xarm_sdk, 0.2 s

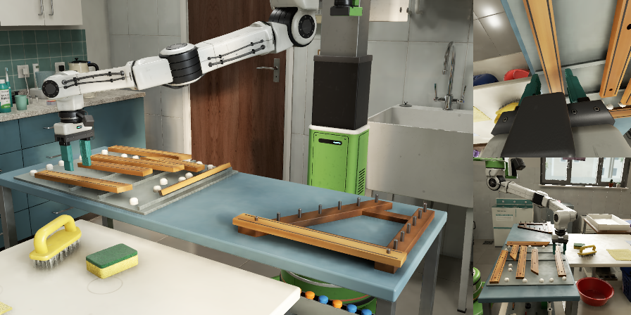R 774 -442 75, 0 6 -100, -100 1 0, 51. Base. Camera 1676 675 470, -81 -52 -27, -54 84 0
arm.set_servo_cartesian([773.5, -441.8, 74.7, -180.0, 3.2, -90.5])
arm.set_gripper_position(465)
base.move(0.0, 0.0, 0.0)

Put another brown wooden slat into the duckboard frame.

arm.set_servo_cartesian([774.0, -441.1, 60.2, -179.9, 3.2, -90.5])
